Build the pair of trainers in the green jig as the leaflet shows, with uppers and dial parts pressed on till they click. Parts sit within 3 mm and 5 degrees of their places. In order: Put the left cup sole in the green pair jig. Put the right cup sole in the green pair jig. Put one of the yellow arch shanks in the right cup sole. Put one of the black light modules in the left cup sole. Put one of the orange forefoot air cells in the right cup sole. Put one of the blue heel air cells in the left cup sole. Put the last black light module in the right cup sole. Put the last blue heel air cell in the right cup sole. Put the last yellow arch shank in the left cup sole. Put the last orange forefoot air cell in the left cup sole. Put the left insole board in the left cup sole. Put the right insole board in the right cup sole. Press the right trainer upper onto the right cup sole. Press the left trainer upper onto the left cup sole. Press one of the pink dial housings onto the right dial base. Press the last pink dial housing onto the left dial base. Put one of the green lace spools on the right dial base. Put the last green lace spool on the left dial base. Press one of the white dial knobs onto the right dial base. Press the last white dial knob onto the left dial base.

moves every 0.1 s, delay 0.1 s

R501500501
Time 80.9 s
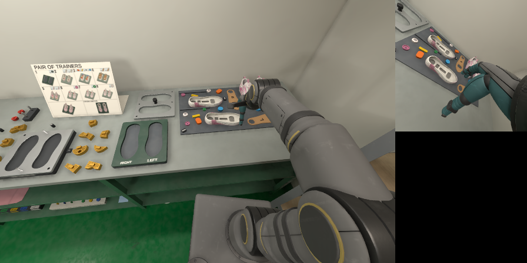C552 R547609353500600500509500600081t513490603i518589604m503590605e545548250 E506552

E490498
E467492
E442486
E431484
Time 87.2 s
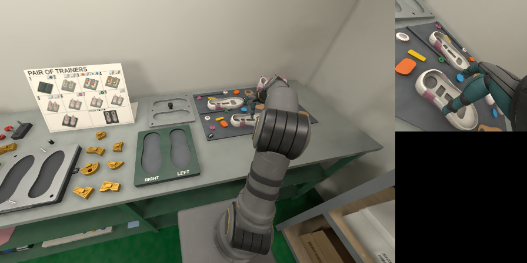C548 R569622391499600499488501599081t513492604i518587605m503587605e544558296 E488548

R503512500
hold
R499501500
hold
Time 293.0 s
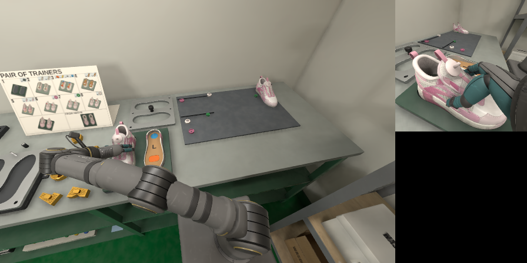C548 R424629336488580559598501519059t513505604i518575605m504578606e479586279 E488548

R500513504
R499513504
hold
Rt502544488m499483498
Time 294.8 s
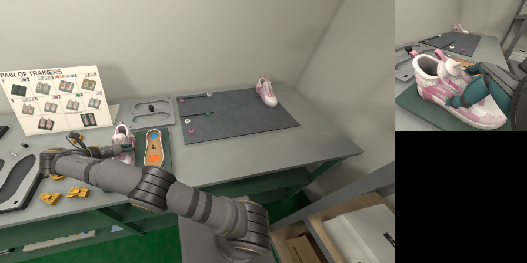C548 R424629336488580559598500519059t513505604i518575605m504578605e479586279 E488548

hold
hold
hold
hold
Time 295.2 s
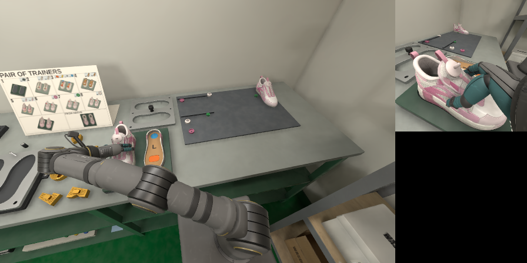C548 R424628336488580558598501520059t513505604i518575605m503578605e480585279 E488548

R501502500
R501504500
R501504500
Rt503534494i500478498m500487499
Rt501512500i500493500m500496500
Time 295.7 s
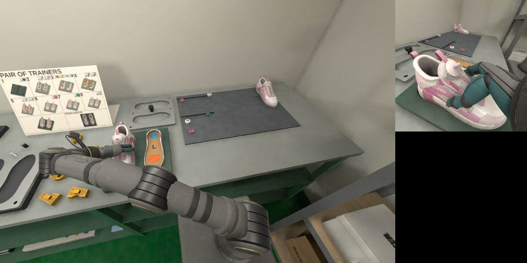C548 R424629336488580559598501520059t512505604i518575605m503578605e480585279 E488548

Rt500499500i500501500m500501500
Rt500499500m500501500
Rt500499500i500502500m500502500
Rt500499500i500502500m500502500
Rt500495499i500505500m500506500
R501500501t500489499i500510500m500509500
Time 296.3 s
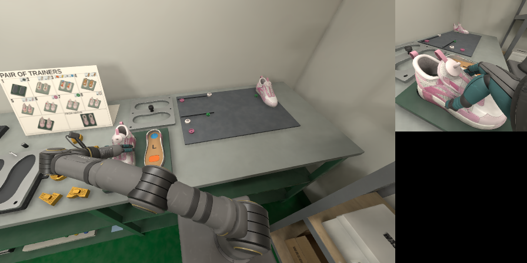C548 R424629335488580559598501520066t513501604i518578605m503581605e480585279 E488548

Rt500489499i500510499
Rt500493500
Rt500498500i500501500
Rt500501501i500498501
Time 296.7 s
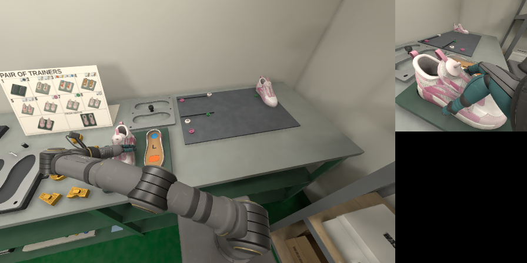C548 R424629336488580559598501520081t513490603i518589604m503589605e480585279 E488548

Rm500499500
Rm500498500
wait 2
R502483494
R504466486
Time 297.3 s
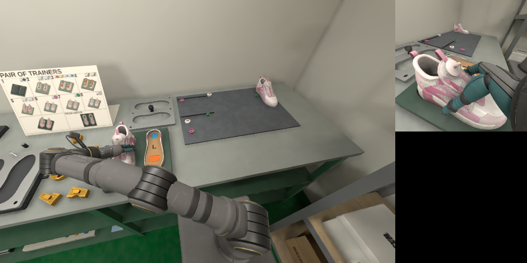C548 R424629336488580559598501520081t513492604i518587605m503588605e480585279 E488548

R505453481
R505454481
R504468488
R502484494
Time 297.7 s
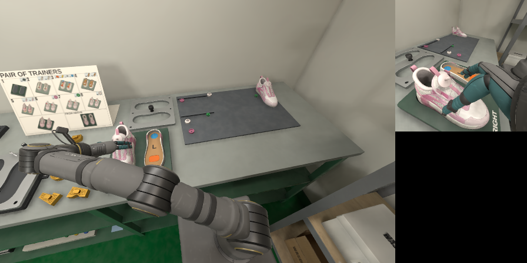C548 R426615330488580558598501520081t513491604i518587605m503588605e482580276 E488548

hold
hold
hold
B500499500
